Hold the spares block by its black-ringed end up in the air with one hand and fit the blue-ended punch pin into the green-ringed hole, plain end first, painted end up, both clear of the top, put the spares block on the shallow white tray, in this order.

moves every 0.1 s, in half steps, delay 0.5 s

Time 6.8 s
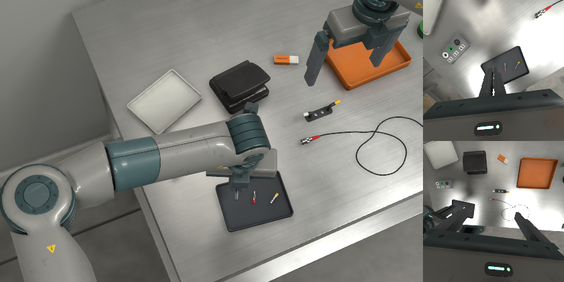C564 R573713390500600500594500534128e643658344 L526764351505599509600495494005e447688311

R401546476497546499500e426500527 L436438527546512483500
R393550474497550502500e419500527 L432440528546512483500
R390554474497550502500 L428442530546510483500
R389558472497550502500 L426444529546510485500
R389562472497548502500 L425446532547510487500
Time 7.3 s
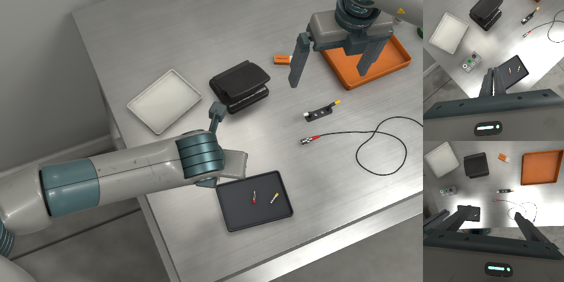C564 R565717388499600499598501519128e639658346 L515749356520591536597486482005e426683299

R390564474497548502500 L423452533547510487500e428544406
R393568474497550502460e407520520 L423452533547510487500
R395570475498550501460 L423454533549508486500
R401572476499550503460 L423456533549506486500
R409576478499548503484 L423460533550506488500
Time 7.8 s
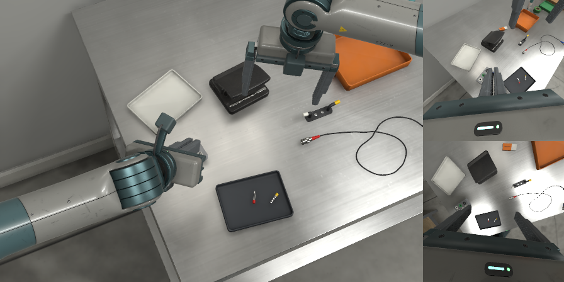C564 R543728383499600497599501484128e624658351 L501737362533572560593483469005e407688282

R419578481498550504500 L426462534548506489500
R427580482498550504500 L428464533549504490500
R438582484497550502500 L431466530548504489500
R451582485497548502500e447540507 L437470529546502490500e498602458
R463580489497544502500e457538505 L445474523542502490500e509610467
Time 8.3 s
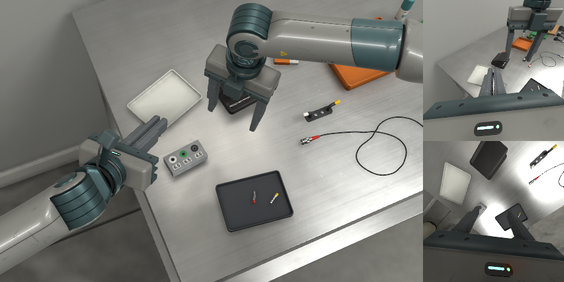C564 R521743379497600496587501451076e605662355 L485728370543546578590486458005e393698263

R477568491499538503500 L456480521536500492500e514600478
R489554495499530503500 L466484514527498493500
R496532498 L481490508518498495500
L492494503
hold
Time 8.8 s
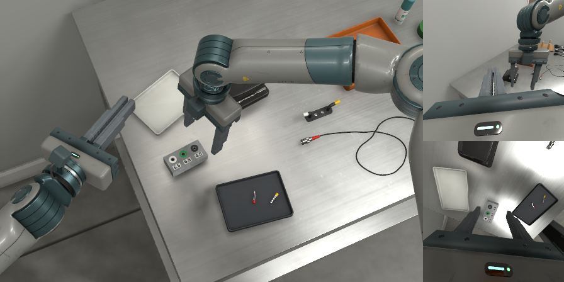C564 R507760376494600495565500424076e592670357 L471721376549515586587495452005e389712250

R503500498500502500500
hold
hold
hold
R502498499
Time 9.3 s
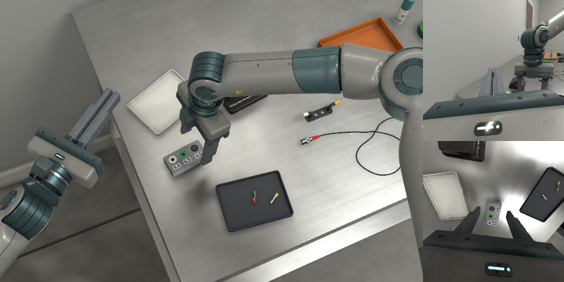C564 R504769375493600496552500414076e588674358 L465719379548500588588499452005e391727246

hold
L509498499
hold
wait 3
R502512496
R501526497
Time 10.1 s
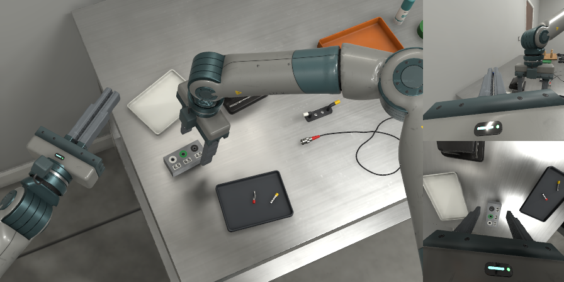C564 R504769375493600496551500414076e588674358 L465719379548499588588499452005e391727246

R502540496
R501542497
R501538497
R501532497
R502522499
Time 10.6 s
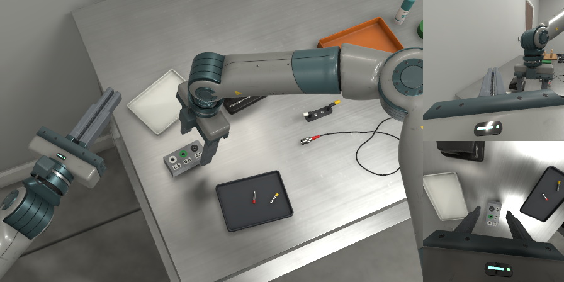C564 R504770375493600496551500414076e588674358 L466719379548499588588499452005e391728246

R502514499
hold
R503502498
hold
R503498498501498502480
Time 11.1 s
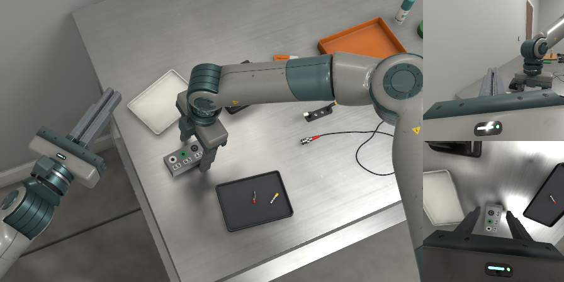C564 R504778374493600495551500414076e586679358 L466719379548500588588499452005e391728246

hold
hold
R502498499500500500500
R502498499500500500460
R502498499500500500460
